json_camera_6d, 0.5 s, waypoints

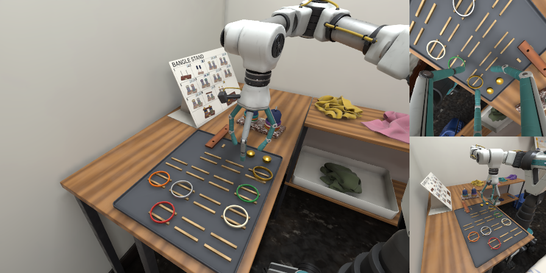R 123 37 606, -1 82 57, 37 -53 77, 73, tips 0 -43 199, 37 21 199, -37 21 199. Camera 485, 1 -83 -56
{"arm": {"position": [0.123, 0.037, 0.606], "rotation": [-0.931, -0.217, 0.295, 0.366, -0.529, 0.766], "gripper": 0.073, "thumb": [0.000, -0.043, 0.199], "index": [0.037, 0.021, 0.199], "middle": [-0.037, 0.021, 0.199]}}

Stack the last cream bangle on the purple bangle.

{"arm": {"position": [0.088, 0.128, 0.504], "rotation": [-0.983, -0.113, 0.142, 0.181, -0.550, 0.816], "gripper": 0.073, "thumb": [0.000, -0.042, 0.199], "index": [0.037, 0.022, 0.199], "middle": [-0.037, 0.021, 0.199]}}
